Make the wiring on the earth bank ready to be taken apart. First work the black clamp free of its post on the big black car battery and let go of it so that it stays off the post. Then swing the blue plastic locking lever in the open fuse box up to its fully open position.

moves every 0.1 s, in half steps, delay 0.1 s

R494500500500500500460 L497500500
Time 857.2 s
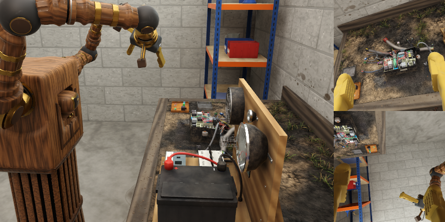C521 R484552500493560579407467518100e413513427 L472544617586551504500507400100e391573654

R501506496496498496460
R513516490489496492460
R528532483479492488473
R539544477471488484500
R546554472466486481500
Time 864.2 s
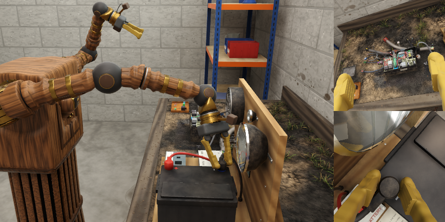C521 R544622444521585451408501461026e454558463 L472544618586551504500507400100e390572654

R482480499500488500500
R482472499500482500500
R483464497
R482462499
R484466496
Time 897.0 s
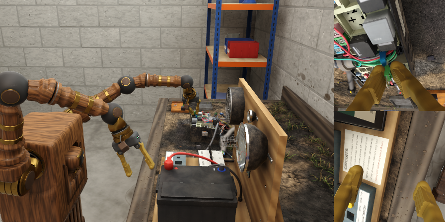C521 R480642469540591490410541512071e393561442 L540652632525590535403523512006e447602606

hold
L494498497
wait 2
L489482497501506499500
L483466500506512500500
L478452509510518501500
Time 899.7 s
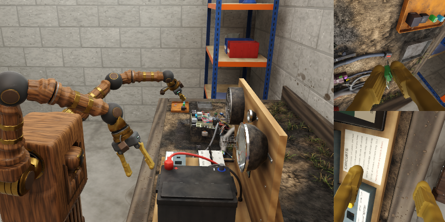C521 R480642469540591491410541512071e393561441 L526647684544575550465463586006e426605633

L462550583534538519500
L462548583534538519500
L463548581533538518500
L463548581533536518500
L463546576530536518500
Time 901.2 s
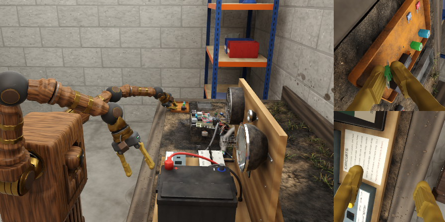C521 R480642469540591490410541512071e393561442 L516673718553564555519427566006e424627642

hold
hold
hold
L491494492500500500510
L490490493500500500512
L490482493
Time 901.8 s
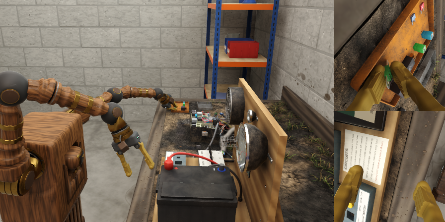C521 R480642469540591490410541512071e393561442 L517675718554564555518427566006e425628642

L491484492
L491484494
hold
L491490492
hold
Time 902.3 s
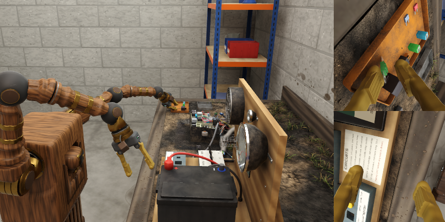C521 R480642469540591490410541512071e393561442 L517672718553564555519427566018e425627642

hold
hold
L490496493
hold
L490492493500500500503
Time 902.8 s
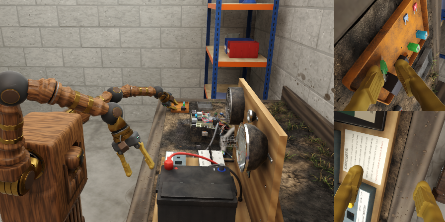C521 R480642469540591490410541512071e393561442 L517672718553564555519427566018e425627642

L490486490
L488482486500500500503
L487480476
L484484471
L482486464e486480503
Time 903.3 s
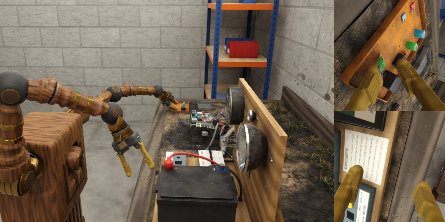C521 R480642469540591490410541512071e393561442 L516670717553564555519427566022e424625642

L481486465501502501504e487482502
L480482469502506507500e493492502
L478476474504512513506e499490499
L474470475505518518500
L470464474506522525507
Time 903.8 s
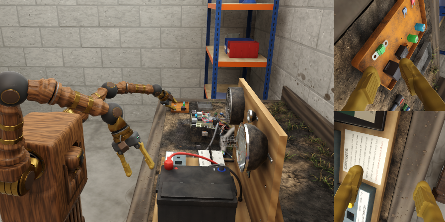C521 R480642469540591490410541512071e393561442 L514667712553565554524427564032e416620645

L468458469505528530500
L465454467506530534508
L463452467506532534500
L461452465508532535507
L461452465508532535500
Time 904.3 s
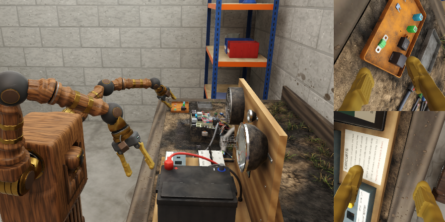C521 R480642469540591490410541512071e393561442 L510660707549573548547431556047e412617646

L461452465508532535507
L463452467508532535500
L463454470506530534506
L466458472506528531500
L471462475505524527500
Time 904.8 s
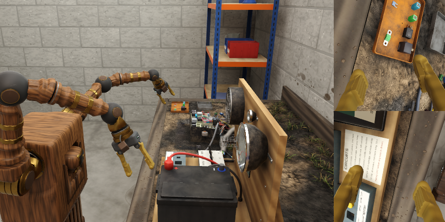C521 R480642469540591490410541512071e393561442 L503651701540581542574444537067e410611645

L474470478503520523503
L480478483502514516500
hold
L489492495
hold
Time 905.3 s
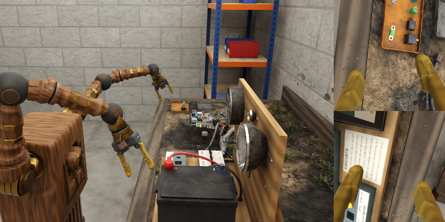C521 R480642469540591490410541512071e393561442 L501646697535585540584453528070e411609644

L491498497501500501500
L491498497
hold
hold
hold
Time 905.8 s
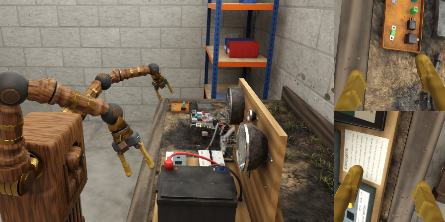C521 R480642469540591490410541512071e393561442 L500646697534585540584454527070e411609644

hold
hold
hold
hold
hold
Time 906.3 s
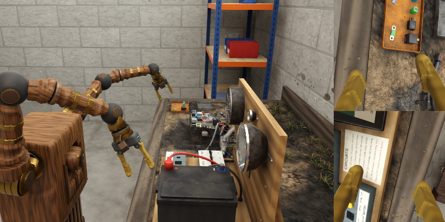C521 R480642469540591490410541512071e393561442 L500646697534585540584454527070e411609644

hold
hold
hold
hold
hold
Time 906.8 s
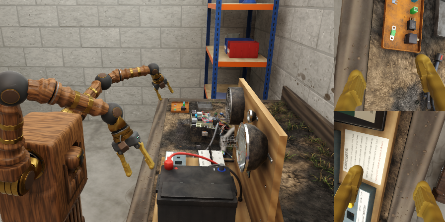C521 R480642469540591490410541512071e393561442 L500646697534585540584454527070e411609644

done
